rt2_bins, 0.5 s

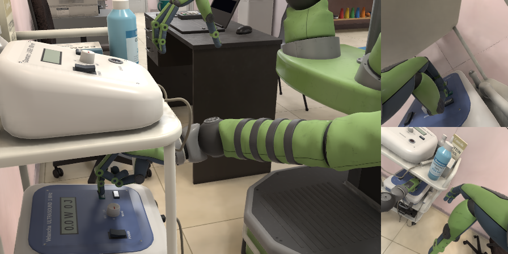R 520 10 831, 0 0 -100, 100 0 0, 118, tips 15 -28 141, 23 110 144, 6 110 144. L 764 181 588, 67 -4 -74, -74 4 -67, 0, tips 22 -48 91, 15 -42 144, 7 -34 81. Camera 826 916 1025, -29 -87 -39, -95 32 0

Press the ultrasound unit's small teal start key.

0 128 128 128 128 128 128 0 128 128 128 128 128 128 128 128 128 123 128 143 128 128 128 255 128 128 128 128 129 128 128 128 128
